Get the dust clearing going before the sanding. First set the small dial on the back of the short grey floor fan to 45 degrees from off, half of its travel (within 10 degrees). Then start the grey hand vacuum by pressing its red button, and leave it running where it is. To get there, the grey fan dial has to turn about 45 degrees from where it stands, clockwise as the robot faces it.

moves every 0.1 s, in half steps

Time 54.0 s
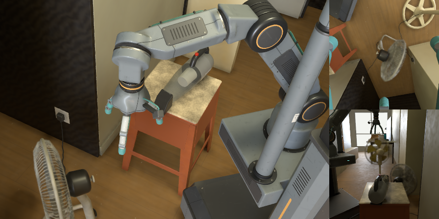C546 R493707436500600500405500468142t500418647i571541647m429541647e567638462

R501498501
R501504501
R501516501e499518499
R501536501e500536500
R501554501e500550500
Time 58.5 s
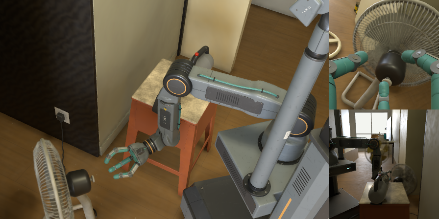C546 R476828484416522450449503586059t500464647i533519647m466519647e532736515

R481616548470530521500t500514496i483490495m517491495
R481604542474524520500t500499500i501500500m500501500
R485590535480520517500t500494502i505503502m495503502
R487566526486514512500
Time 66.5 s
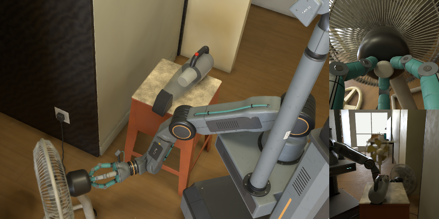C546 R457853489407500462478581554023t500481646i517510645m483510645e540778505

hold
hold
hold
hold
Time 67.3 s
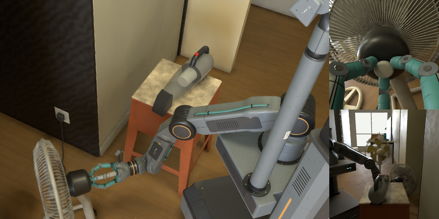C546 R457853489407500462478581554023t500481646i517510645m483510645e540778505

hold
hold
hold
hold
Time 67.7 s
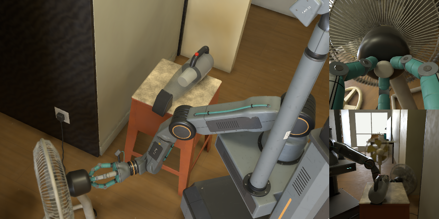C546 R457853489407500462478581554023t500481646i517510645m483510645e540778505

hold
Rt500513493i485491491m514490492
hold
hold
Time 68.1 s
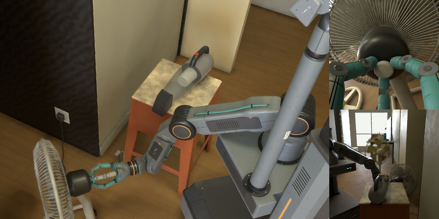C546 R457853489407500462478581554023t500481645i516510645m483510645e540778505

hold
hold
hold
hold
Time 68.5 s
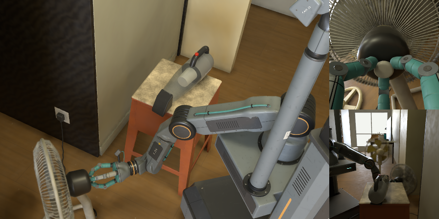C546 R457853489407500462478581554023t500481645i516510645m483509645e540778505

hold
hold
hold
hold
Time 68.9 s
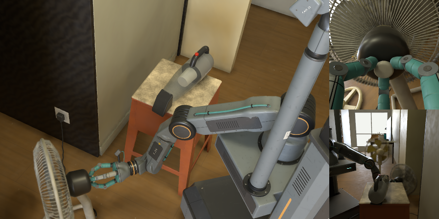C546 R457853489407500462478581554023t500481645i516510645m483509645e540778505

hold
hold
hold
Rt500509496i491493495m510493495
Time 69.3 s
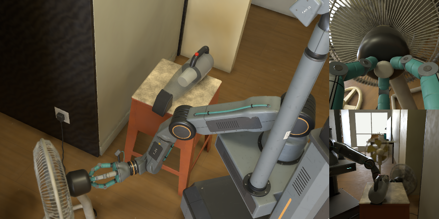C546 R457853489407500462478581554023t500481645i516510645m483509645e540778505

R506498503t500502499i498498499m502498499
Rt500499500i501501500m499501500
Rt500497500i503502500m497502500
Rt500494500i505503500m495503500
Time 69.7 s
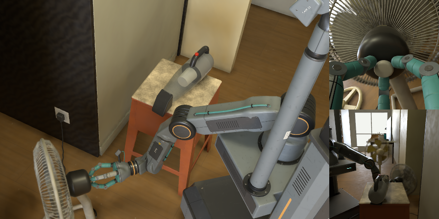C546 R457853489407500462478581554028t500478646i519511646m481511646e540778505

Rt500490500i509505500m491505500
hold
Ri505503501m495503501
hold
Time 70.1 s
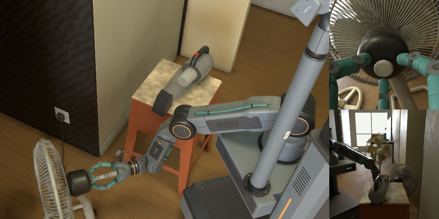C546 R457853489407500462478581554046t500469646i526515646m473515646e540778506

hold
R503498500
R510498504t500500501
R520496508
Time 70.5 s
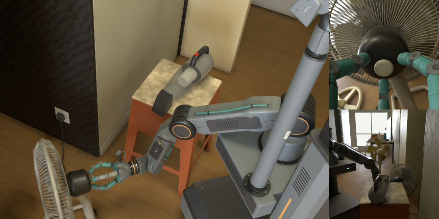C546 R458853489407500462478581554048t500468646i527516647m472516647e540778506

R529488513
R533474517500504500500
R538454518500508497500
R541432521497514494500
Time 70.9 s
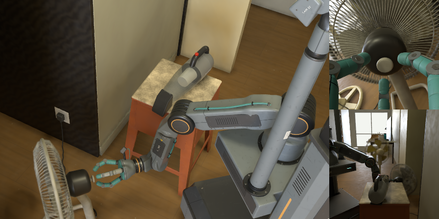C546 R463850491407501464480581554048t500468647i527516647m472516647e538773509

R545408528495522487500
R550390535492526482500
R554378541489522476500
R557374547487516472500
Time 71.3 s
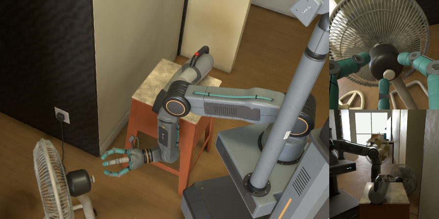C546 R470834497403508476494585553048t500468647i527516647m472516647e532750511

R558372553486512471500
R561374555484508470500
R564376561483508468500
R567380566483506465500
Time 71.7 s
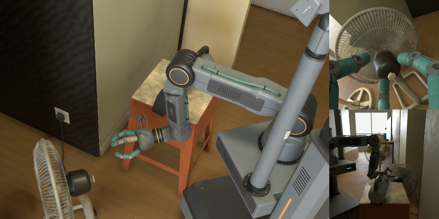C546 R479815506405523480512588546048t500468647i527516647m472516647e535722520

R568384571484506464500
R570388575484506464500
R573394580486506462500
R575400584484508461500
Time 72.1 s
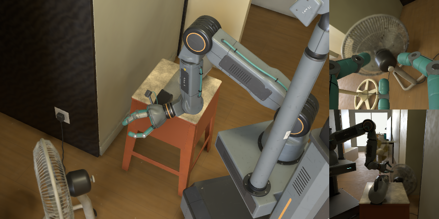C546 R490797517410540481531587538048t500468647i527516647m472516647e548693529

R576406591485510460500
R578410593488512459500
R579416597488514459500
R581424601490516461500
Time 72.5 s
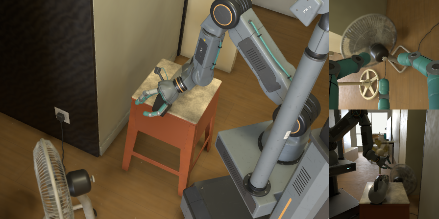C546 R503783532420557482551581529048t500468647i527516647m472516647e567671532

R583430605493518461500
R583436608494520462500
R583442611496522463500
R582448612496524463500
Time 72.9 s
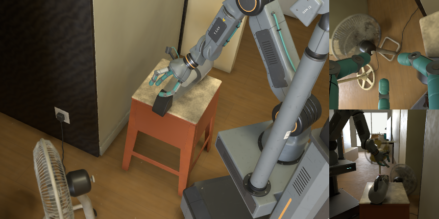C546 R516773549432572486569570519048t500468647i527516647m472516647e583658530

R583454614497528465500
R583458614498528466500
R585462615500528467500
R585464615500528470500
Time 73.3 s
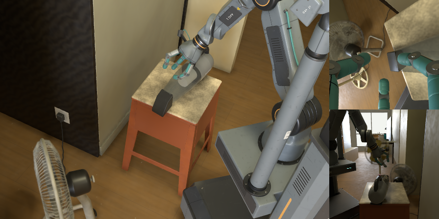C546 R530767567445583494583556506048t500468647i527516647m472516647e592653530

R585468615500528470500
R583470611500526473500
R581474607500524476500
R575478599502522480500
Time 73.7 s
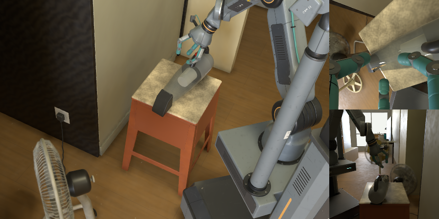C546 R544762585457590501590543493048t500468647i527516647m472516647e598653533

R568482586502518483500
R556486570502514486500
R542490549501510490500
R528494531
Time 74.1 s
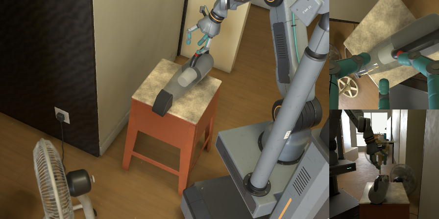C546 R553760598465594505593535486048t500468647i527516647m472516647e601655536

R516498518
R509498508501502499500
R503498503
hold
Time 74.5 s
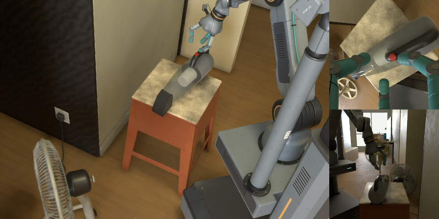C546 R556760600467594506593534484048t500468647i527516647m472516647e601655537

hold
hold
hold
Rt500502500m501500500
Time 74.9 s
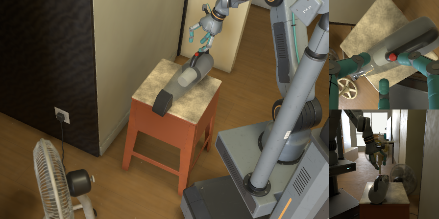C546 R555760600467594506593534484048t500468647i527516647m472516647e601655537

Rt500512502i495498502m504498502
Rt500534499i493498506m506496506
Rt500551490i489497508m510494508
Rt500552481i490498506m509494506
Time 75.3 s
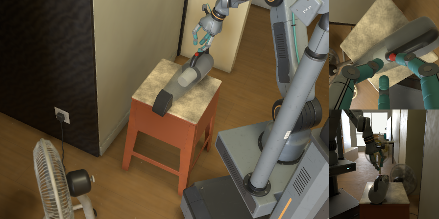C546 R555760600467594506593534484029t500490649i524516651m475514651e601655537

Rt500533484i491498502
Ri495498500
Rt500503497i497498499m503498499
Rt500494504i494495494m505497494
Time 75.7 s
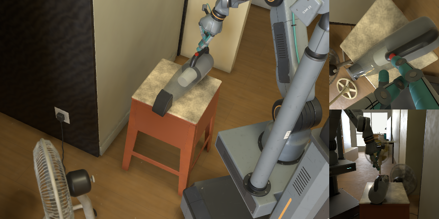C546 R555760600467594506593534484032t500532632i515514655m483509656e601655537

Rt500482511i496495479m506497480
Rt500472515i501497463m500500462
Rt500479509i508501461m497502462
Rt500480509i505503475m493505473
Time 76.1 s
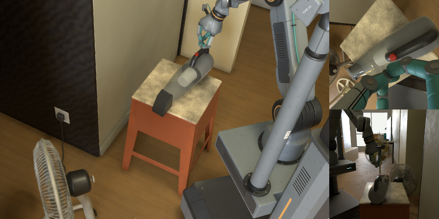C546 R555760600467594506593534484014t500514641i514506623m486505623e601655537

Rt500487506i501503485m501502486
Rt500494502i502502495m497503497
Rm498502498
hold
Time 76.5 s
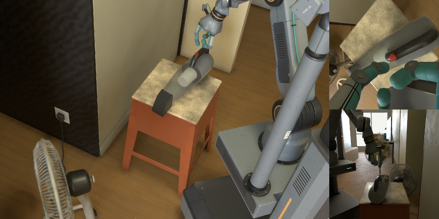C546 R555760600467594506593534484008t500501647i515509609m485508610e601655537

hold
hold
hold
hold
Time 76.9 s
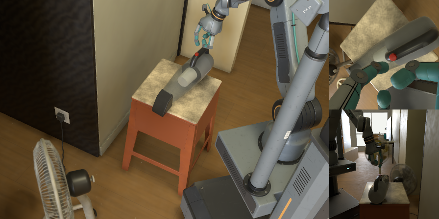C546 R555760600467594506593534484009t500500647i516510608m484509608e601655537

hold
R500504500
R501512501
R501526501
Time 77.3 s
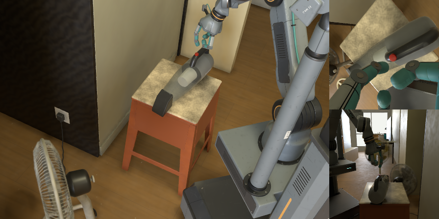C546 R555760600467594506593534484009t500500647i516510608m484509608e601655538

R503536500
R503542500
R501542499
R503536500
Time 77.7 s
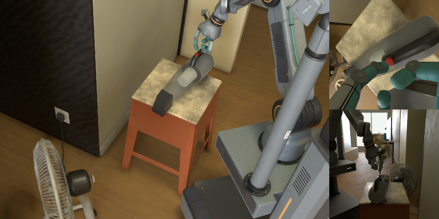C546 R556767600467594506593534484009t500500647i516510608m484509608e600658540

R501530499
R501524499
R500518500
hold
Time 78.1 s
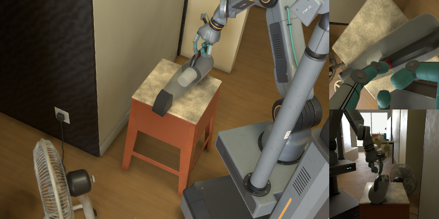C546 R556771600466594506593534484009t500500646i516510608m484509608e599660542

hold
R501508499
hold
hold
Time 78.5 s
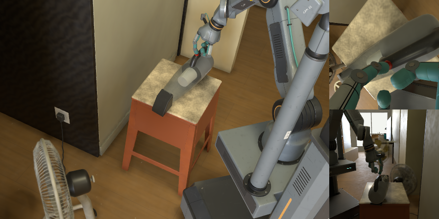C546 R556771600466594506593534484010t500500646i516510608m484509608e599660542

Rt500499501
hold
hold
hold
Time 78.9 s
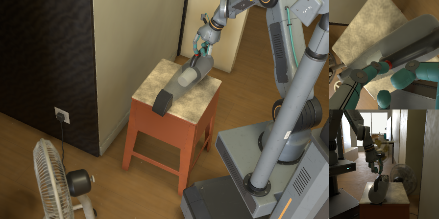C546 R556771600466594506593534484010t500500646i516510608m484509608e599660542

R501500499
R501490499
R504474498t500499501
R507452498
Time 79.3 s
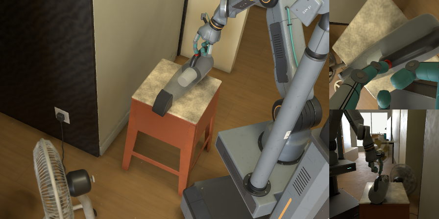C546 R556770600467594506593534484010t500499647i516510608m484509608e600659542

R515430498
R525416496t500501500
R536408493
R545410492t500501499
